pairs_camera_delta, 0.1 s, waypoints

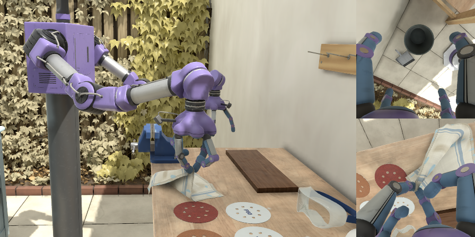R 43 150 1056, -4 97 22, 79 -11 60, 0, tips 0 -9 178, 34 0 133, 0 11 179, -34 0 132. L 191 53 1903, -3 97 22, -10 22 -97, 195, tips 0 110 179, 110 0 179, 0 -110 179, -110 0 179. Camera 1354, 3 -98 -22

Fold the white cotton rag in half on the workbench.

R: position x=+32 y=+24 z=+10 rotation rx=-0.5 ry=+2.0 rz=+0.1 grip=-1 thumb thumb_x=+0 thumb_y=+2 thumb_z=-1 index index_x=+0 index_y=+0 index_z=+0 middle middle_x=+0 middle_y=-6 middle_z=-3 ring ring_x=+0 ring_y=+0 ring_z=+0 | L: position x=+0 y=+0 z=+0 rotation rx=-0.1 ry=+0.0 rz=+0.0
